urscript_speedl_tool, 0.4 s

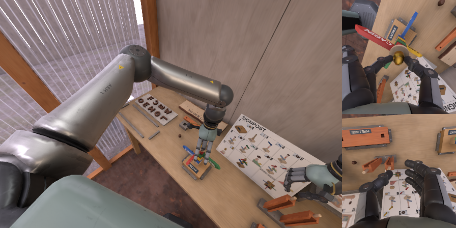R 467 544 128, -19 98 -5, -69 -10 72, 27, tips 0 -23 145, 23 21 147, 0 22 147, -23 22 147. L 163 578 340, -1 100 -3, 33 3 94, 24, tips 0 21 145, 23 -98 133, 0 -21 146, -23 -100 132. Base. Camera 834, 0 73 69, 100 0 0

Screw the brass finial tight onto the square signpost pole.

speedl(in_tool([0.000, 0.000, 0.000, 0.00, 0.00, 0.00]), a=5) # right
rq_move(199) # right
set_thumb([0.000, 0.000, 0.000]) # right
set_index([0.000, 0.000, 0.000]) # right
set_middle([0.000, 0.000, 0.000]) # right
set_ring([0.000, 0.000, 0.000]) # right
speedl(in_tool([-0.001, -0.001, 0.000, 0.00, 0.01, 0.35]), a=5) # left
rq_move(254) # left
set_thumb([0.000, -0.018, -0.006]) # left
set_index([0.000, 0.021, 0.016]) # left
set_middle([0.000, 0.017, -0.006]) # left
set_ring([0.000, 0.026, 0.020]) # left
set_base([0.000, 0.000, 0.000])
